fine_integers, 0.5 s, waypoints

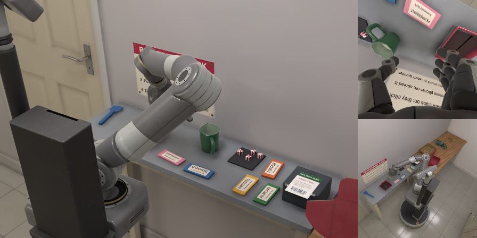R 502 46 138, 36 -5 -93, -23 96 -14, 94, tips 0 -60 176, 30 57 178, 0 57 179, -30 57 178. Camera -762 -854 1049, 71 49 -51, 55 -84 -5
50179,4641,13783,-3618,27592,-1400,9369,0,-5968,17575,3034,5710,17844,0,5730,17850,-3034,5721,17829

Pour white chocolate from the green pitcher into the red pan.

51972,-2940,13921,-5637,24778,923,9434,0,-6020,17573,3034,5750,17843,0,5769,17850,-3034,5759,17829
